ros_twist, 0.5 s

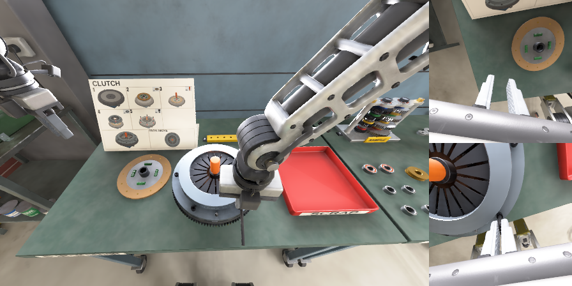R 265 -65 140, 0 0 -100, -8 -100 0, 5. L 419 420 233, -1 0 -100, -34 -94 1, 24. Base. Head 0 45. Camera 121 0 490, 71 0 -71, 0 -100 0

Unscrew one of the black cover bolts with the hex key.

right_twist: {linear: {x: 0.000, y: -0.004, z: -0.001}, angular: {x: -0.01, y: 0.00, z: 0.58}}
right_gripper: {position: 0.000}
left_twist: {linear: {x: 0.000, y: 0.000, z: 0.000}, angular: {x: 0.00, y: 0.00, z: 0.00}}
left_gripper: {position: 0.024}
cmd_vel: {linear: {x: 0.000, y: 0.000}, angular: {z: 0.000}}
head: {pan: 0.00, tilt: 0.00}
